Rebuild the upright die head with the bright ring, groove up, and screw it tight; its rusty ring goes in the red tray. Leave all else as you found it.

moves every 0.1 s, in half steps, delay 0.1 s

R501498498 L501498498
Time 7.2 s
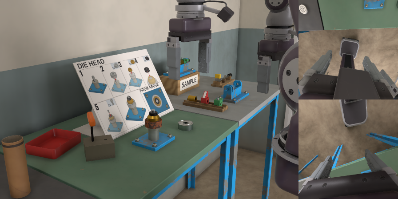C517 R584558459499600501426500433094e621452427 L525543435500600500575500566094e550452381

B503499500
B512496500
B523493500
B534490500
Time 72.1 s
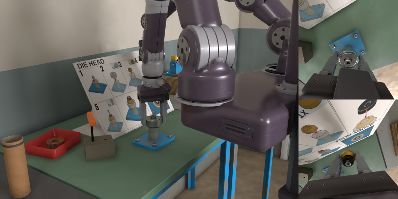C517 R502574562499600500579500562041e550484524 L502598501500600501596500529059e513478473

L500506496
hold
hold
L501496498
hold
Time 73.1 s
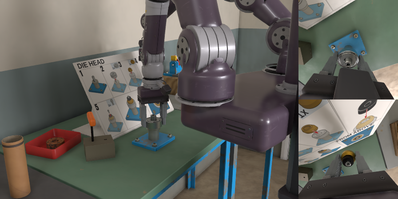C517 R502574561499600500579500562041e550484524 L502599501500600500596500529059e513479474

hold
hold
L501490498
L502472496
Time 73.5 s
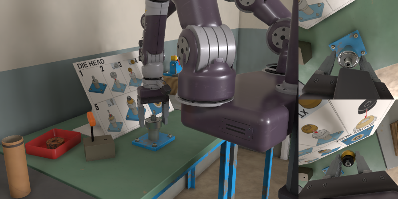C517 R502574561499600500579500562041e550484524 L502599501500600500596500529072e512479474

R503496490500498500500 L502454496
R502498479500496500500 L501442498
R502500465500492500500 L499438497498500499500
R502502454500490500500 L494436495
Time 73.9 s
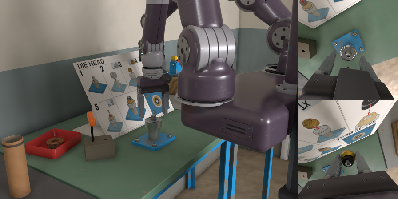C517 R502575558499600500577500564041e550483523 L502588501500600501596500529072e514472469

R501502443500488500500 L487438491498502499497
R500502431500486500500 L478440487498508499500
R502504423498484499500 L460444478500520500491
R503504421498482499500 L437448469500532500500
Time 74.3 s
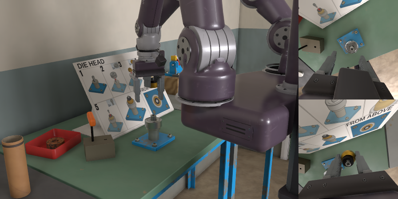C517 R502576545499600501570500571041e550479516 L498575499500600500597500524059e515464461

R501504420498482499500 L419456460500540500490
R501504420498482499500 L410468456500542500500
R501504420500484500500 L408480452497522501500
R503506421500484500500 L408490451497488501500
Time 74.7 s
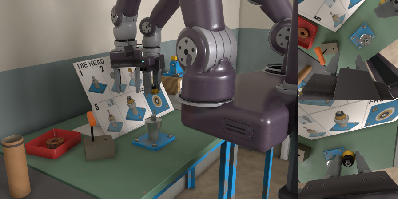C517 R501578528500600500560500580041e549476508 L480567490501600501600499497050e510460452

R502504423498482499500 L408500451499464502500
R502504423498482499500 L409508449498458504500
R501506429498484499500 L424522456498464504500
R503510439498486499500 L446538469499474502500
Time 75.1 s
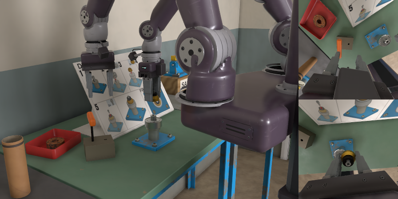C517 R501579511500600501549499587041e549474499 L461568480501600500598499521050e500462448

R504516455499490502500 L470546483499486502500
R504524473499494502500 L490544493
R503526486 L501530498
R504522493 L503512499
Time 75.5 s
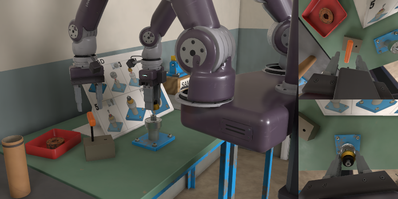C517 R501584502500600500543500590041e547475494 L455577477501600500596499529050e492468450

R504514497500500500500
hold
hold
hold
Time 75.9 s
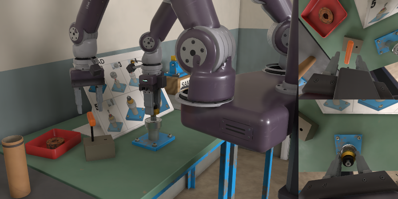C517 R501587502500600500543500590041e545477494 L455578477501600500596499529050e491469450

R503498499
hold
R504498502 L505498503
hold
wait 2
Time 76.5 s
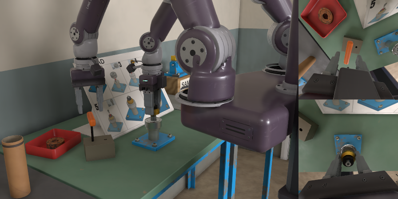C517 R502588502500600500543500590041e545477494 L455578477501600500596499529050e491469450

R503498499
R503502499
R503506499
R503508499
R503508499
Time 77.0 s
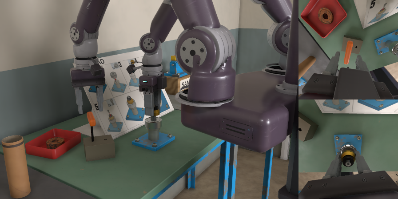C517 R502589502500600500543500590041e545478494 L455578477501600500596499529050e491469450

R503508499
R503508499
R503510499
R503508499
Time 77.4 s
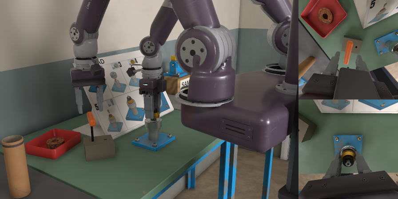C517 R501591502500600500543500590041e544479494 L455578477501600500596499529050e491469450

R503508499
R503508499
hold
R503498499
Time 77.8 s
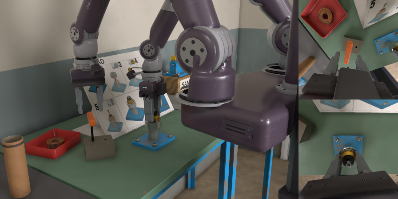C517 R501593502500600500543500590041e543481494 L455578477501600500596499529050e491469450

hold
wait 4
R503498499500500500510
R503498499500500500509
hold
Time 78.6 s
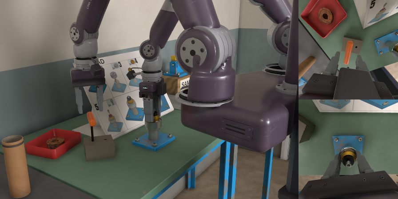C517 R501593502500600500543500590051e543481494 L455578477501600500596499529050e491469450

hold
hold
R504486500
R504470500
R503462499
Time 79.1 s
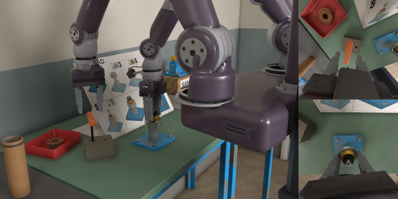C517 R502591502500600500543500590050e543480494 L455578477501600500596499529050e491469450

R503464499
R503476499
R503490499
hold
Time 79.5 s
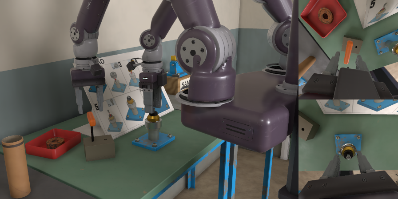C517 R502585502500600500543500590050e546476494 L455578477501600500596499529050e491469450

hold
R504500502499500502467
R504498502499502502460
R504498500500518500476
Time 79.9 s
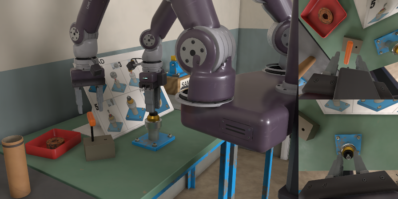C517 R502585502500600500544500590017e546476494 L455578477501600500596499529050e491469450

R503498499500538500500
R503498499500570500500
R503498499503600499500
R503498499503612499500
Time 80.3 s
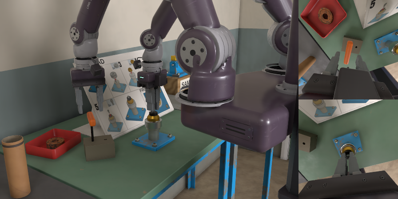C517 R502585502500600500576500565011e546476494 L455578477501600500596499529050e491469450

R503498499500614500500
R503498499500614500500
R503498499500616500500
R503498499500614500500
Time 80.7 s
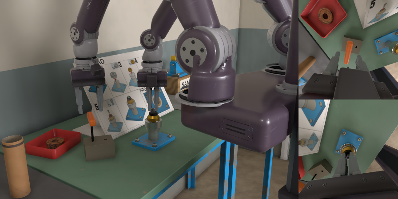C517 R502585502500600500599500484011e546476494 L455578477501600500596499529050e491469450

R501498498500614500500
R501498498500616500500
R501498498500614500500
R500498500501614498500
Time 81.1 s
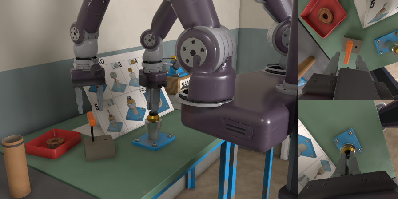C517 R502585502500600500550500414011e546476494 L455578477501600500596499529050e491469450

R500500500501614498500
R500500500502614501500
R500500500502616501500
R500500500500614500500
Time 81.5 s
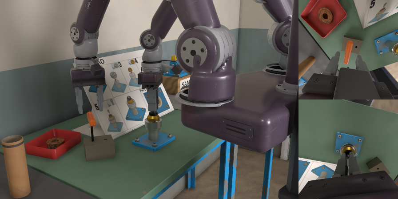C517 R502586502500600500466500406011e546476494 L455578477501600500596499529050e491469450

R500498500499614502500
R502498501502614501500
R502500501502614501500
R502500501502614501500
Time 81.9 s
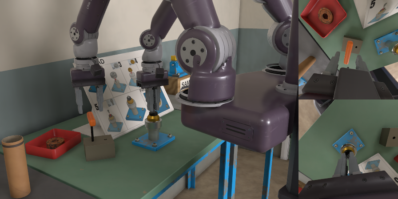C517 R502586502500600500406500466011e546476494 L455578477501600500596499529050e491469450

R502500501502614501500
R502500501500614500500
R502500501500616500500
R502500501502616501500
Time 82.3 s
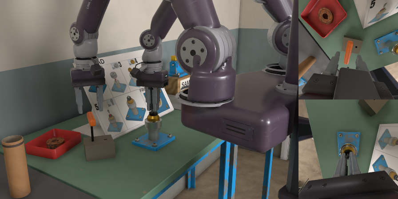C517 R502586502500600499414501551011e546476494 L455578477501600500596499529050e491469450

R502500501502612501500
R502500501502608501500
R502500501502594501500
R502498501500556500500
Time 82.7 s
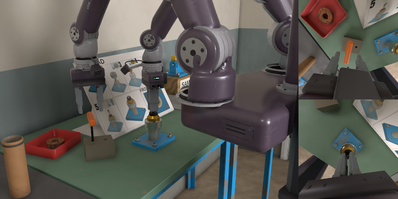C517 R502586502500600500480500598011e546476494 L455578477501600500596499529050e491469450

R502498501500518500500
hold
hold
R502498501502482501510
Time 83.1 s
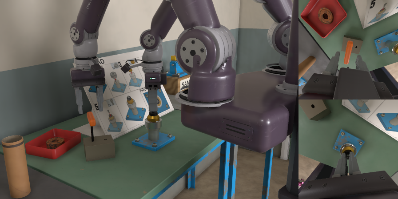C517 R502586502500600499496501600011e546476494 L455578477501600500596499529050e491469450

R500498500502460501500
R501500498500428500500
R503500499500398500500
R504498500500386500500
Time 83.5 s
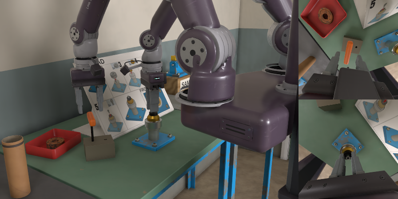C517 R501586502500600500456500590021e546476494 L455578477501600500596499529050e491469450

R504498500500384500500
R503498499498386499500
R503498499498384499500
R502498501498384499500
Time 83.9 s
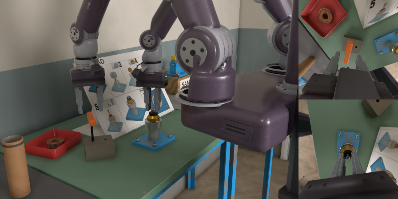C517 R501586502500600501406500534021e546476493 L455578477501600500596499529050e491469450

R503498499500386500500
R503498499499384502500
R503498499498384499500
R504498502498386499500
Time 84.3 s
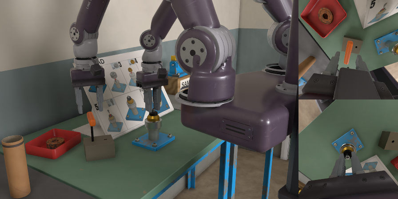C517 R501586502500600501421500439021e546476493 L455578477501600500596499529050e491469450

R502498501500384500500
R503500499500384500500
R503500499498386499500
R503498499498384499500
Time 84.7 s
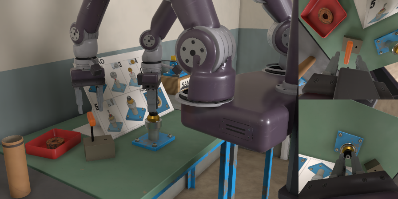C517 R501586502500600500496500400021e546476493 L455578477501600500596499529050e491469450

R503498499500384500500
R503498499500384500500
R504498502500384500500
R504498502499384502500
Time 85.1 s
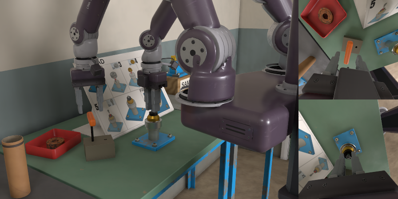C517 R501586502500600501575500434021e546476493 L455578477501600500596499529050e491469450

R503498499497384501500
R503498499498384499500
R503498499500386500500
R503498499500386500500
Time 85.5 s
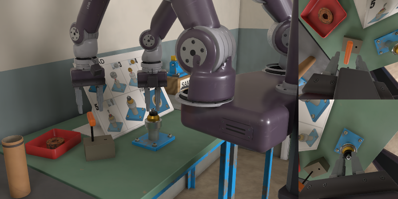C517 R501586502500600500599500516021e546476494 L455578477501600500596499529050e491469450

R503498499500386500500
R502498501499392502500
R502498501497406501500
R504498502500444500500
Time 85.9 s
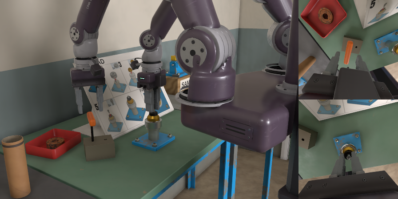C517 R501586502500600501554500584021e546476493 L455578477501600500596499529050e491469450

R503498499500480500500
R503498499
hold
R503500499500504500486
